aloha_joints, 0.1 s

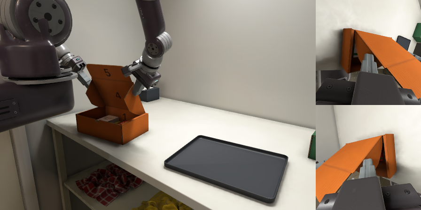R joints 9 23 39 97 81 40 -77, 465 -111 181, 27 60 -76, 0 -79 -62, 0. L joints 13 22 44 90 71 43 -73, 467 137 178, 24 -60 -76, -4 -79 61, 0. Torso joints 749. Base. Camera -203 -615 362, 82 51 -27, 53 -85 -1
[0.229, 0.389, 0.765, 1.567, 1.241, 0.746, -1.272, 0.00, 0.158, 0.410, 0.672, 1.699, 1.411, 0.694, -1.350, 0.00, 0.749, 0.000, 0.000, 0.000]

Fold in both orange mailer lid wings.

[0.237, 0.381, 0.839, 1.582, 1.304, 0.732, -1.375, 0.02, 0.160, 0.401, 0.755, 1.707, 1.492, 0.690, -1.464, 0.02, 0.748, 0.000, 0.000, 0.000]
